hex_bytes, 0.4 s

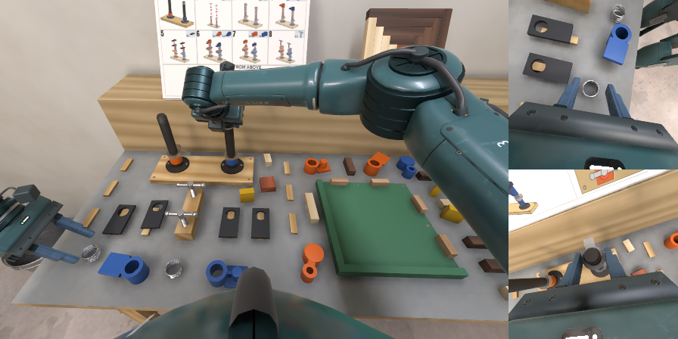R -72 311 508, 9 73 67, 99 0 -14, 41. L -382 442 219, 60 80 0, -1 0 -100, 48. Base. Head 0 44. Camera 493, 0 69 72, 100 0 0

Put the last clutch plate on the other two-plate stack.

5FF7F9A27800800800B8878E8038BA8008008008FE800800800800800
